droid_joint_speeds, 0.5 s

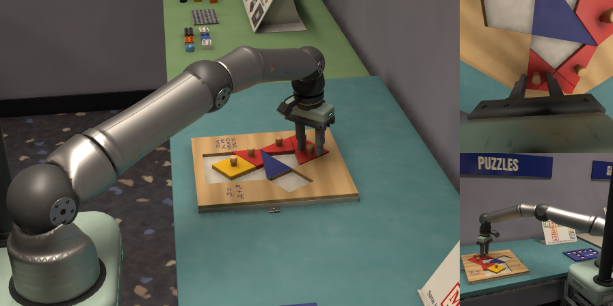R joints -40 74 13 35 -14 68 2, 579 517 30, 6 5 -100, -72 70 0, 40. Torso joints 519. Base. Camera 264 -1077 913, 7 87 -48, 99 -9 -3

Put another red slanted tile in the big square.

[0.00, -0.01, 0.00, 0.00, 0.00, 0.00, 0.00, 1.00, 0.000, 0.000, 0.000, 0.000]
